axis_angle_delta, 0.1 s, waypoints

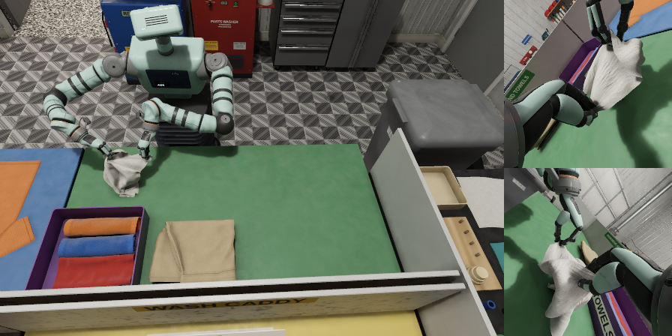R 530 -203 948, 18 34 -92, 43 81 38, 2, tips 13 34 104, 17 47 105, 3 49 106. L 501 -64 918, 14 -4 -99, -95 26 -15, 0, tips 14 -36 103, 18 -47 105, 4 -45 105. Base. Camera 1296 312 1953, -58 5 -81, 2 100 5

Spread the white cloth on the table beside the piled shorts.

right position: 0.0 0.4 0.6; rotation: 0.90 -0.44 0.02 1.0; gripper: 0.0; thumb: 0.1 0.3 -0.1; index: 0.0 -0.3 -0.1; middle: 0.0 -0.2 -0.1
left position: 0.0 1.0 0.5; rotation: 0.92 -0.37 0.11 0.1; gripper: 0.1; thumb: 0.1 -1.0 -0.4; index: -0.1 0.9 -0.3; middle: 0.0 0.4 -0.2
base: 0.0 0.1 0.0
